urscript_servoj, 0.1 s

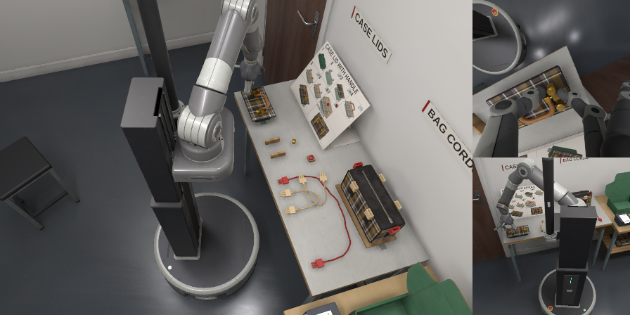R joints -67 52 6 98 -19 36 -7, 235 534 901, 0 0 -100, 23 97 0, 20, tips 0 -23 175, 30 124 158, 0 21 178, -30 122 159. Torso joints 901. Base. Camera 189 -691 2164, -1 54 -84, 100 1 -1
servoj([-1.1739, 0.9010, 0.1049, 1.7105, -0.3242, 0.6199, -0.1178])
rq_move(222)
set_thumb([0.000, -0.023, 0.175])
set_index([0.030, 0.124, 0.158])
set_middle([0.000, 0.021, 0.178])
set_ring([-0.030, 0.122, 0.159])
set_torso([0.901])
set_base([0.000, 0.000, 0.0000])

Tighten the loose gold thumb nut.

servoj([-1.0941, 0.9109, 0.2075, 1.7106, -0.4804, 0.6362, -0.4713])
rq_move(221)
set_thumb([0.000, -0.022, 0.175])
set_index([0.030, 0.124, 0.157])
set_middle([0.000, 0.020, 0.178])
set_ring([-0.030, 0.125, 0.157])
set_base([0.000, 0.000, 0.0001])
